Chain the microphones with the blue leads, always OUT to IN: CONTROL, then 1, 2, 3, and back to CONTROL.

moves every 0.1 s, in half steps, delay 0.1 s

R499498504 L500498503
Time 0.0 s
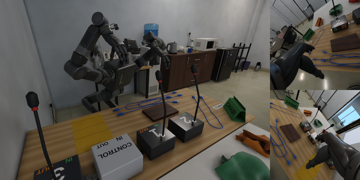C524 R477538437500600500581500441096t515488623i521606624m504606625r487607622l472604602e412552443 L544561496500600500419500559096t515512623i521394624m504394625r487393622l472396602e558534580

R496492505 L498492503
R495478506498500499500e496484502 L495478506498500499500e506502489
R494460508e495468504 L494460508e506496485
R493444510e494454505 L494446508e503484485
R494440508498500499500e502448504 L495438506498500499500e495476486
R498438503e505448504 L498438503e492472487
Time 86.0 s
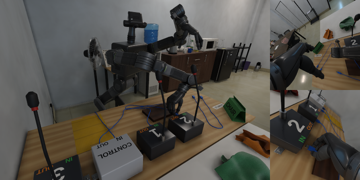C524 R561616425503600491412499453009t515534624i522559626m504557625r487554622l472554609e512539431 L583524468500600500419500559096t515512623i521394624m504394625r487393622l472396602e591515545

hold
hold
hold
hold
hold
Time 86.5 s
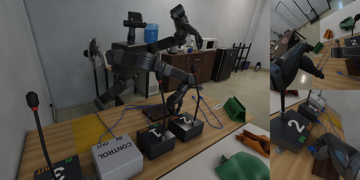C524 R561616425503600491412499453009t515534624i522559626m504557625r487554622l472554609e512539431 L583524468500600500419500559096t515512623i521394624m504394625r487393622l472396602e591515545

R504496495500502504500
R508494490502504507500
R509496488502504505500
R505498491501502503500
R503498493
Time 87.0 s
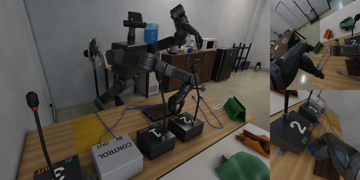C524 R562616423500600492411496455009t515534624i522559626m504557625r487554622l472554609e513540432 L583524468500600500419500559096t515512623i521394624m504394625r487393622l472396602e591515545

R505498493
R505496493
R505498493
hold
hold
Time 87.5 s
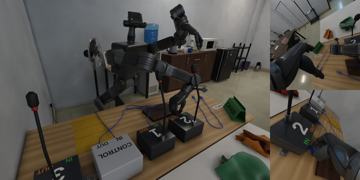C524 R563616421499600493411496455009t515534624i522559626m504557625r487554622l472554609e514540433 L583524468500600500419500559096t515512623i521394624m504394625r487393622l472396602e591515545

hold
R505498491t503525490i498483494m500494497r501497499l500499500
R509496487497500497500t505537482i498477490m500491496
R514496482t506540479i498475488m501490495
R512496479i499474488m501489495
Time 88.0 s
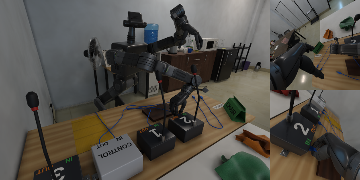C524 R564616420500600492411496455008t514535624i519559626m503557625r487554622l472553609e515541434 L583524468500600500419500559096t515512623i521394624m504394625r487393622l472396602e591515545

R514496475497500497500t507539479i500473488r500496499l500499500
R517496472495500496500t507539479i498472488r501492497
R514496480
hold
Rt507539479i499470487m502486494l500499500
